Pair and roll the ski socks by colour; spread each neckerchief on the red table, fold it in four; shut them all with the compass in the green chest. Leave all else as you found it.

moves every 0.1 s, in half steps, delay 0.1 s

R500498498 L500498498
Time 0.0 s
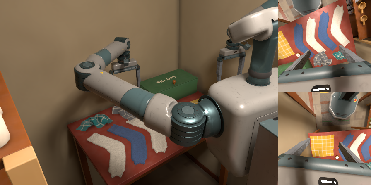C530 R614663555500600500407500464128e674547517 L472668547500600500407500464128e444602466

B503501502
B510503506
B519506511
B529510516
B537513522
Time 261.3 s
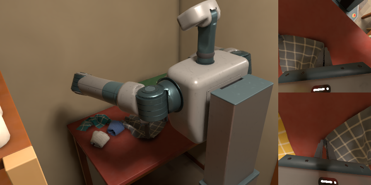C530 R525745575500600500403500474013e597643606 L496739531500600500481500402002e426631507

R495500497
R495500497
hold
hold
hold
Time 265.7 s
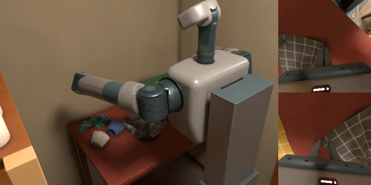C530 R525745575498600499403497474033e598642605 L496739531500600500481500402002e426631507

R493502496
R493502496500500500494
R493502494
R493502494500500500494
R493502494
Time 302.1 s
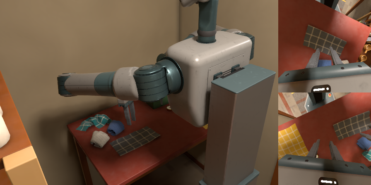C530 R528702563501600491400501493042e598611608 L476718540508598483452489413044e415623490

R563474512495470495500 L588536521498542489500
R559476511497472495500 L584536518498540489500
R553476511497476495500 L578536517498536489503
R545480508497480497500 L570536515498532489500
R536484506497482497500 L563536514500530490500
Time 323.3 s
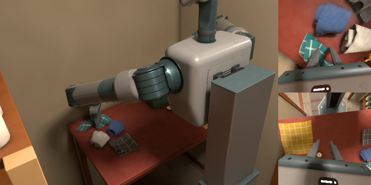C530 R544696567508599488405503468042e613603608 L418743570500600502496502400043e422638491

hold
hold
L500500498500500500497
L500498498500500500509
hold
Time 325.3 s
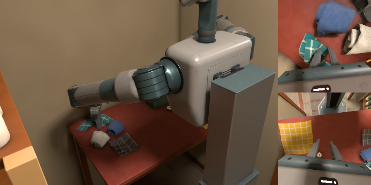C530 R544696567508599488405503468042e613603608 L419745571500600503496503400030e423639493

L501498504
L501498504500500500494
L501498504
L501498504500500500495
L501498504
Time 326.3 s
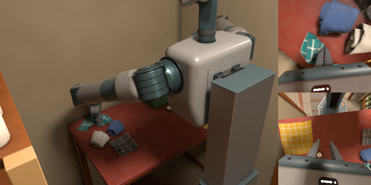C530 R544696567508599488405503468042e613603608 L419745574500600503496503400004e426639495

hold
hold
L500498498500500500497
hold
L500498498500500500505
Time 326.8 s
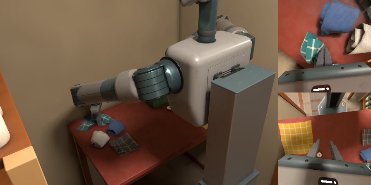C530 R544696567508599488405503468042e613603608 L419745574500600503496503400002e426640496

hold
hold
L500498498500500500495
hold
hold
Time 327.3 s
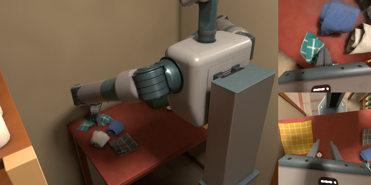C530 R544696567508599488405503468042e613603608 L419745574500600503496503400001e426640496

hold
hold
L502484500
L502468502502500502500
L499450506
L499440506
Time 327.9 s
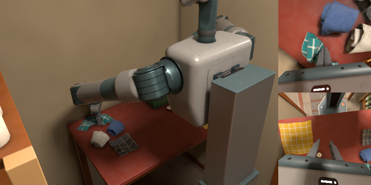C530 R544696567508599488405503468042e613603608 L419742575499600503496503400001e426639496

L499432506500500502500
L501426504500500502500e483454502
L505420507502500502500
L505412507503500503500
L507404508503502503500
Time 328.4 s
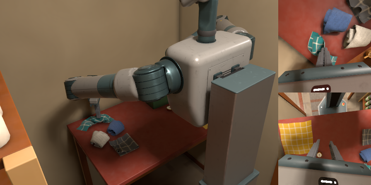C530 R544696567508599488405503468042e613603608 L419728577498600504496503400001e421630495

L509396508503502503500
L512390509505504503500
L512386509505504503500
L516386510505504503500
L516386510503504503500
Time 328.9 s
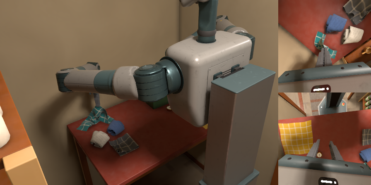C530 R544696567508599488405503468042e613603608 L420709579495600507494507400001e415618492

L520386511503502503500
L522386511503502503500
L526384512503502503500
L530384513502504502500
L535384516502504502500
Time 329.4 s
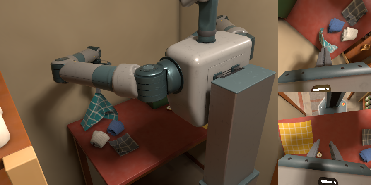C530 R544696567508599488405503468042e613603608 L425683582493599510492510401001e413606491

L539388517
L541396517502504500500
L541404517
L543414518500504500500
L547418518
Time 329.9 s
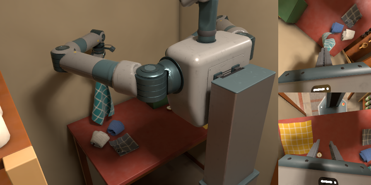C530 R544696567508599488405503468042e613603608 L432664585492599512489511401001e415594495

L553424518498504498500
L558428517498504498500e532458533
L562434515499506496500
L566440516499506496500
L569450513499506494500
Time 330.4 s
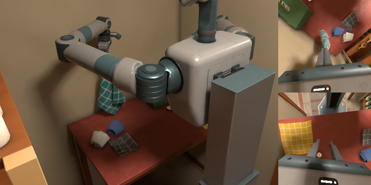C530 R544696567508599488405503468042e613603608 L442648590493599511487510401001e420585501

L567460510
L572470509499504496500
L574478506499504496500
L580484501497506495500
L581486495497506495500
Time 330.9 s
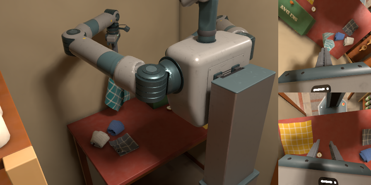C530 R544696567508599488405503468042e613603608 L458640593497599510483510402001e426581507

L575488494
L563490493499504496500
L542494495
hold
hold
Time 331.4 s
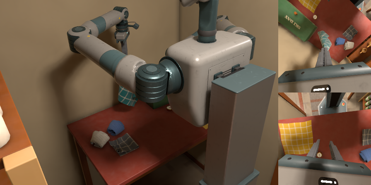C530 R545696567508599488405503468042e613603608 L472638592500600509481509402001e431580511

hold
hold
hold
hold
hold
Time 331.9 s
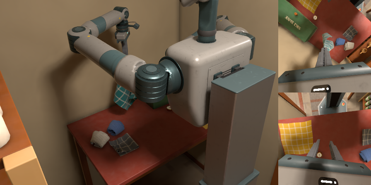C530 R544696567508599488405503468042e613603608 L472639592501600509481509402001e431580511

hold
hold
hold
hold
hold
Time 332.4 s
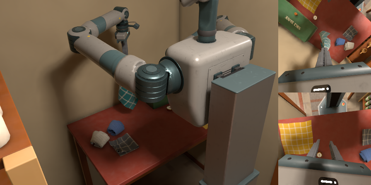C530 R544696567508599488405503468042e613603608 L472639592501600509481509402001e431580511

hold
hold
hold
hold
hold
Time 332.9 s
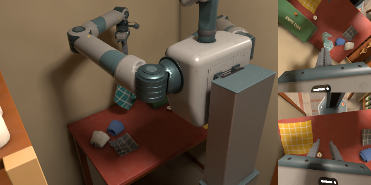C530 R544696567508599488405503468042e613603608 L472639592501600509481509402001e431580511

hold
hold
hold
hold
hold
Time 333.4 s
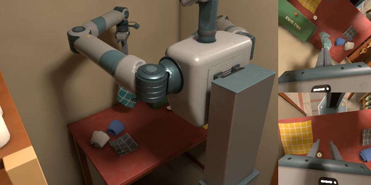C530 R544696567508599488405503468042e613603608 L472639592501600509481509402001e431580511

hold
hold
hold
hold
hold
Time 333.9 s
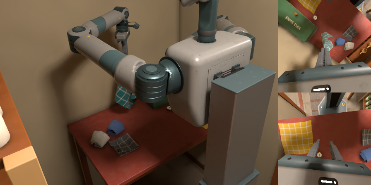C530 R544696567508599488405503468042e613603608 L472639592501600509481509402001e431580511

hold
hold
hold
hold
hold
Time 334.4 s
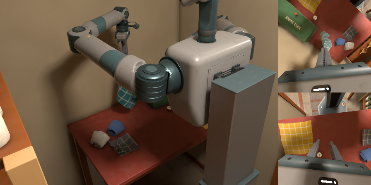C530 R544696567508599488405503468042e613603608 L472639592501600509481509402001e431580511

hold
hold
hold
hold
hold
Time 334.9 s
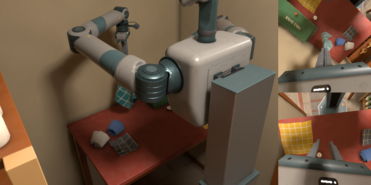C530 R544696567508599488405503468042e613603608 L472639592501600509481509402001e431580511

hold
hold
hold
hold
hold
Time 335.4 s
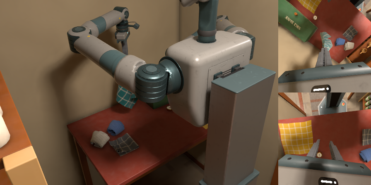C530 R544696567508599488405503468042e613603608 L472639592501600509481509402001e431580511

hold
hold
hold
hold
hold
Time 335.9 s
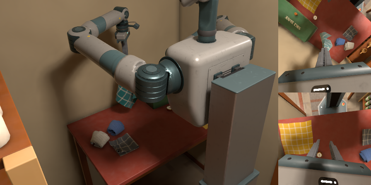C530 R544696567508599488405503468042e613603608 L472639592501600509481509402001e431580511

hold
hold
hold
hold
hold
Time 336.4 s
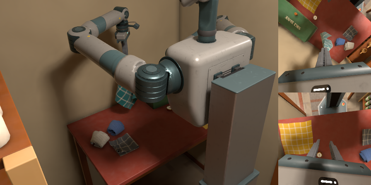C530 R544696567508599488405503468042e613603608 L472639592501600509481509402001e431580511

hold
hold
hold
hold
hold
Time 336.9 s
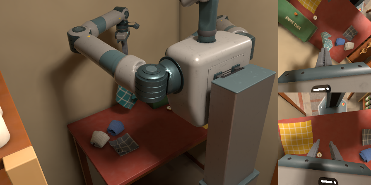C530 R544696567508599488405503468042e613603608 L472639592501600509481509402001e431580511

hold
hold
hold
hold
hold
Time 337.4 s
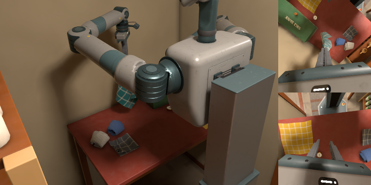C530 R544696567508599488405503468042e613603608 L472639592501600509481509402001e431580511

hold
hold
R492496498502506502500 L497496495500492500500
R482492500503514503503 L495494495500484500500
R473490502505520505500 L493492494500476498500
R468488505505524505500 L493492494500472498500
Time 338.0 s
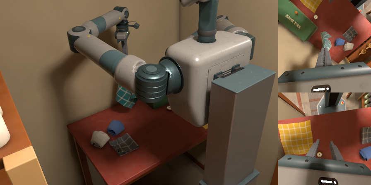C530 R543695567506599489404503472045e613603608 L472638592500600509486509401001e431579511

R466488505505528505500 L491492494501468496500
R464486506505530505500 L491490492501466496500
R462486506505530507500 L490490492499464496500
R462486506505532507503 L490490492499462496500
R459486508504532509500 L487490493498460498500
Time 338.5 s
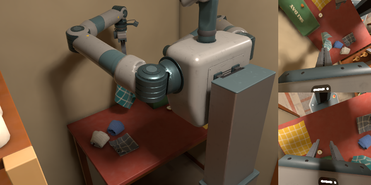C530 R537693569501600491401500489045e610603608 L470637592501600509507509401001e430579510

R459486508504534509500 L487490493500458498500
R458484507504534509500 L487488493501456496500
R458484507502536509500e484498501 L490488492501454496500
R455484509502536511500e485498501 L490488492499452496500
R455484509502536511500e485500501 L490488492499452496500
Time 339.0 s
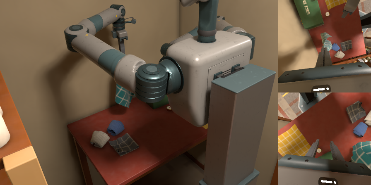C530 R527690571492600495401493516048e608603608 L467635591500600509539508408001e429577509

R457486509501536513500e488506499 L488490491499452496500
R459484512501536513500e490504500 L487488493499452496500
R459484512499536512500 L487488493499450496500
R459484512499536514500 L488488491501450496500
R461484512499536514500 L488488491501450496500
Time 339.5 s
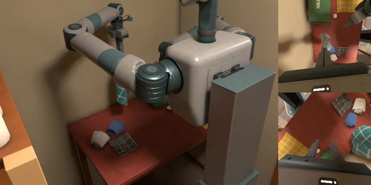C530 R518687574483599498410486541048e606603608 L465633590501600508569505427001e429575508

R463486510499534514500 L488488491501452496500e497488493
R464486513497534514500 L487488493499452496500
R466488513497534516500 L487488493499452496500
R466488517494534517500 L487488493499454496500
R466488517494534519500 L490488492499456496500
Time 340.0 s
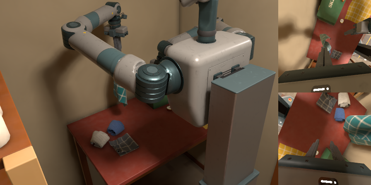C530 R511685577474596501424478562048e605605608 L462631589501600508589503455001e428573506

R465486519494534519500 L490488492501456496500
R465486519493536521500 L490490492501458496500
R463486519491536523500 L489490494500460498500
R463486521491536523500e513524497 L491490494498462498500
R463488521489536524500e513520497 L491492494498464498500
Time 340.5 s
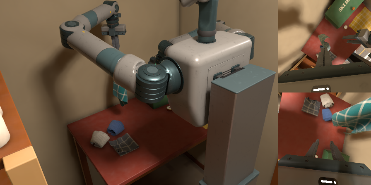C530 R503682581461592504446473580048e608609608 L460629588501600508599500484001e427571504

R464486523489536524500e515526495 L493492494498466498500
R465486521486534526500e518532494 L491492494500468498500
R465486521486534526500e518534494 L491492494500470498500
R465488521484532525500 L493494492500474498500
R467488521484532525500 L495494493500478498500
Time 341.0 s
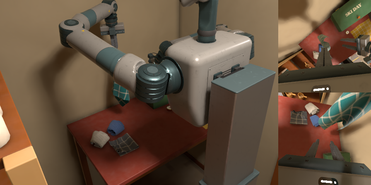C530 R497680585449586507470474592048e612615607 L458628588501600507600499506001e426570503

R467488519482530525500 L497494495500482498500
R469488520484528525500 L497494495500486498500
R469488520482526525500 L497494495500490498500
R471488518485524523500 L499496496500492500500
R472490516483522523500
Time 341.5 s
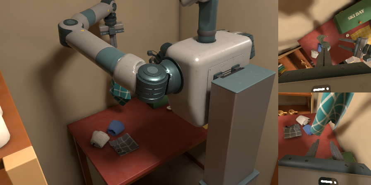C530 R489678591435576509496484599048e615622605 L457627587501600508598497519001e426569503

R474490515485522521500
R477492513486520519500
R479490512486518517500
R481492510488514516500
R484492509489512514500
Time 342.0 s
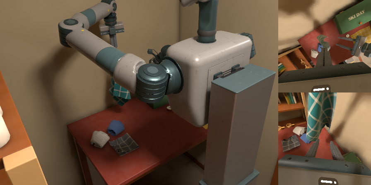C530 R484676594427567511512496599048e617629603 L457627587501600508598498520001e426569503

hold
hold
hold
hold
hold
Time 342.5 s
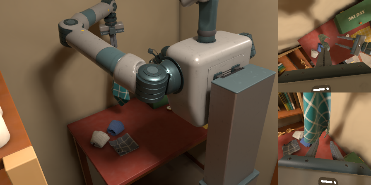C530 R482676595424564512516500599048e617632602 L457627587501600508598498520001e426569503

R500498498
hold
hold
hold
hold
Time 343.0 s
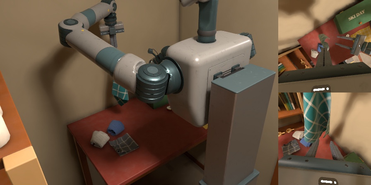C530 R483676595424564512516500599048e617632602 L457627587501600508598498520001e426569503

hold
hold
hold
hold
hold
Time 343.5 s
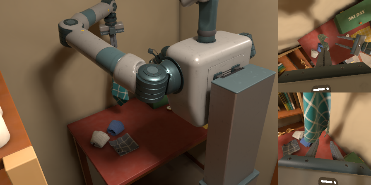C530 R483676595424564512516500599048e617632602 L457627587501600508598498520001e426569503

hold
hold
hold
hold
hold
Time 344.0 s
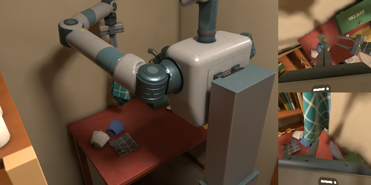C530 R483676595424564512516500599048e617632602 L457627587501600508598498520001e426569503

hold
hold
hold
hold
hold
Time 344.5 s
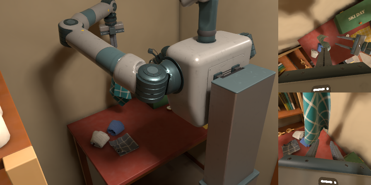C530 R483676595424564512516500599048e617632602 L457627587501600508598498520001e426569503

hold
hold
hold
hold
hold
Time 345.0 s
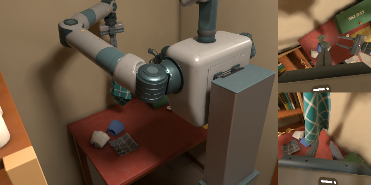C530 R483676595424564512516500599048e617632602 L457627587501600508598498520001e426569503

hold
hold
hold
hold
hold
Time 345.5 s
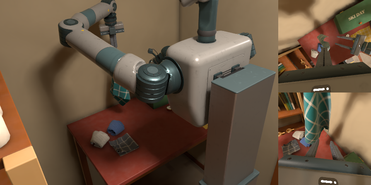C530 R483676595424564512516500599048e617632602 L457627587501600508598498520001e426569503

hold
hold
hold
hold
hold
